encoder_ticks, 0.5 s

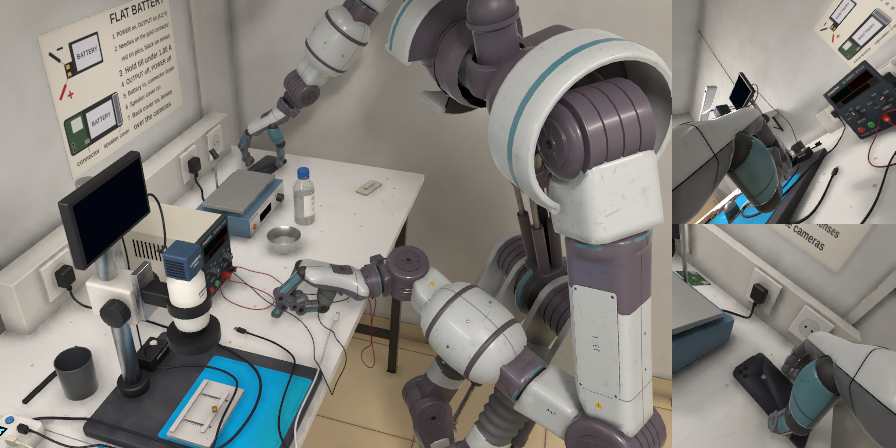R joints 70 109 -108 94 58 1 49, 284 -843 30, 1 3 -100, 90 -44 0, 69, tips 21 14 153, 30 105 155, 6 102 154. L joints 9 21 -63 126 -76 -64 68, 413 -81 87, 75 -1 -66, -66 10 -74, 0, tips 30 -54 100, 26 -60 154, 8 -55 93. Torso joints 515. Base. Camera 598 837 872, -26 -81 -53, -95 31 0
2848,3289,817,3116,2703,2059,2607,69,21,14,153,30,105,155,6,102,154,2155,2285,1326,3484,1181,1318,2823,0,30,-54,100,26,-60,154,8,-55,93,515,0,0,2048

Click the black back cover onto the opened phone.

2717,3362,934,3193,2708,2069,2633,74,21,11,153,30,105,155,5,105,155,2155,2285,1325,3484,1181,1318,2823,0,30,-55,100,26,-59,154,8,-55,93,515,0,0,2048
